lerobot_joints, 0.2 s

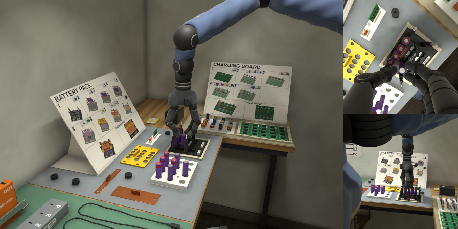R joints 113 47 -127 112 -67 8 -59, 697 -321 882, -2 -1 -100, -86 -52 2, 17, tips 0 -20 176, 15 20 178, -15 20 178. Torso joints 664. Base. Camera 459 615 1320, 27 -90 -35, -96 -30 1
{"j1.pos": 113.1, "j2.pos": 46.7, "j3.pos": -126.8, "j4.pos": 112.3, "j5.pos": -67.2, "j6.pos": 7.8, "j7.pos": -59.2, "grip.pos": 11, "thumb_x.pos": 0.0, "thumb_y.pos": -19.9, "thumb_z.pos": 175.7, "index_x.pos": 15.2, "index_y.pos": 19.9, "index_z.pos": 178.1, "middle_x.pos": -15.2, "middle_y.pos": 20.1, "middle_z.pos": 178.1, "t1.pos": 664.2, "forward.pos": 0.0, "left.pos": 0.0, "turn_left.pos": 0.0}

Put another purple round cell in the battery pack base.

{"j1.pos": 113.2, "j2.pos": 46.5, "j3.pos": -126.8, "j4.pos": 112.1, "j5.pos": -67.4, "j6.pos": 8.0, "j7.pos": -59.2, "grip.pos": 14, "thumb_x.pos": 0.0, "thumb_y.pos": -23.2, "thumb_z.pos": 176.3, "index_x.pos": 15.2, "index_y.pos": 19.7, "index_z.pos": 178.2, "middle_x.pos": -15.2, "middle_y.pos": 20.0, "middle_z.pos": 178.1, "t1.pos": 664.2, "forward.pos": 0.1, "left.pos": 0.1, "turn_left.pos": 0.0}
